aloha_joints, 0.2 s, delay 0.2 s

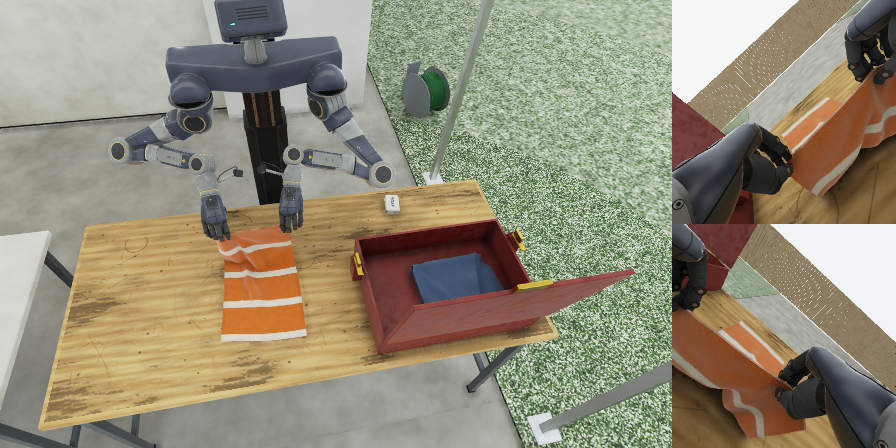R joints 92 58 -128 141 -1 -65 60, 361 -178 172, 25 3 -97, 96 10 25, 0, tips 17 46 121, 23 59 126, 4 57 125, -13 51 122, -28 53 109. L joints 35 52 -111 131 -3 -95 79, 360 27 171, 25 -5 -97, -94 21 -25, 0, tips 17 -46 122, 23 -62 127, 5 -58 127, -12 -50 122, -28 -52 110. Torso joints 612. Base. Camera 1184 10 1262, -59 13 -80, 18 98 3
[0.606, 0.903, -1.937, 2.289, -0.060, -1.653, 1.382, 0.00, 0.017, -0.046, 0.122, 0.023, -0.062, 0.127, 0.005, -0.058, 0.127, -0.012, -0.050, 0.122, -0.028, -0.052, 0.110, 1.614, 1.005, -2.235, 2.465, -0.017, -1.127, 1.045, 0.00, 0.017, 0.046, 0.121, 0.023, 0.059, 0.126, 0.004, 0.057, 0.125, -0.013, 0.051, 0.122, -0.028, 0.053, 0.109, 0.612, 0.000, 0.000, 0.000]

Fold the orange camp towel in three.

[0.611, 0.861, -2.038, 2.281, -0.115, -1.675, 1.436, 0.00, 0.021, -0.079, 0.101, 0.019, -0.033, 0.113, 0.005, -0.044, 0.119, -0.012, -0.050, 0.122, -0.027, -0.052, 0.110, 1.595, 1.082, -2.384, 2.462, -0.134, -1.119, 1.196, 0.00, 0.021, 0.078, 0.101, 0.019, 0.034, 0.114, 0.005, 0.046, 0.120, -0.013, 0.051, 0.122, -0.028, 0.053, 0.109, 0.613, 0.000, 0.000, 0.000]
